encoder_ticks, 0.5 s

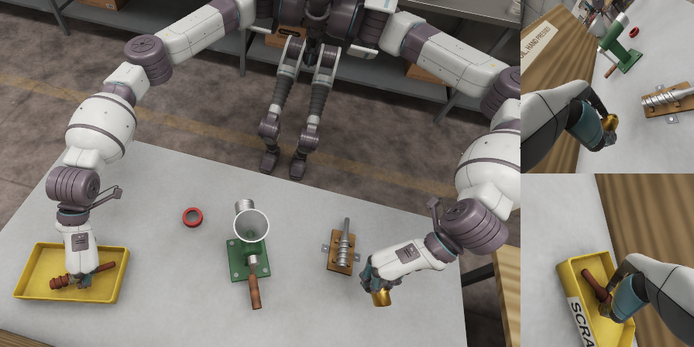R joints 120 32 -82 43 80 -45 -38, 1107 -381 833, 30 -37 -88, 76 65 -1, 14, tips 23 37 153, 23 87 155, 9 55 78. L joints 140 51 -105 75 116 -51 -53, 932 346 927, 26 13 -96, -45 89 0, 16, tips 23 -33 153, 24 -83 155, 9 -56 78. Torso joints 278. Base. Camera 1185 70 1659, -53 -10 -84, -29 96 7
3419,2410,1114,2533,2964,1538,1612,14,23,37,153,23,87,155,9,55,78,3639,2633,858,2900,3363,1465,1450,16,23,-33,153,24,-83,155,9,-56,78,278,0,0,2048

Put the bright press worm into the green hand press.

3469,2481,1105,2667,2972,1477,1647,39,21,16,153,21,103,155,9,54,90,3641,2635,857,2904,3361,1465,1453,1,25,-59,145,26,-59,147,9,-56,78,279,0,0,2048
